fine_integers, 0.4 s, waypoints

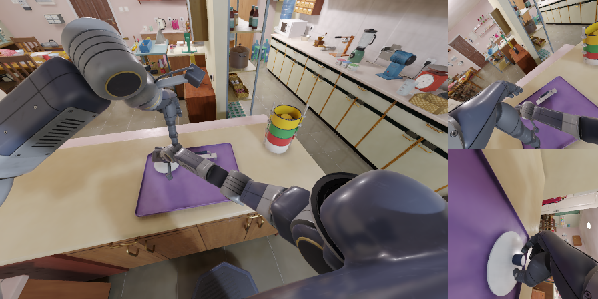R 713 24 45, 52 -25 -82, 44 90 0, 24, tips 15 20 124, 16 73 125, 6 44 74, -10 40 66, -22 39 60. L 466 -61 417, 3 -7 -100, -95 32 -5, 96, tips 15 12 123, 21 -106 124, 4 -106 125, -13 -107 122, -28 -104 102. Base. Camera 107 -35 681, 61 -30 -73, -44 -90 0
71269,2393,4495,5795,24728,-1787,2352,1539,1997,12438,1551,7336,12520,617,4363,7421,-992,4003,6615,-2160,3890,5989,46569,-6141,41668,18197,-25401,1168,9600,1501,1197,12309,2111,-10564,12424,397,-10617,12531,-1256,-10692,12154,-2815,-10436,10223,0,0,0

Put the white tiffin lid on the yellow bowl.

71269,2393,4095,5990,24708,-1797,1513,1496,2612,12440,1508,6737,12523,614,4372,7490,-1005,4027,6598,-2092,3906,5931,46539,-6219,41672,18203,-25415,1178,9600,1500,1196,12309,2112,-10563,12425,397,-10616,12531,-1257,-10692,12154,-2816,-10435,10223,-24,74,3
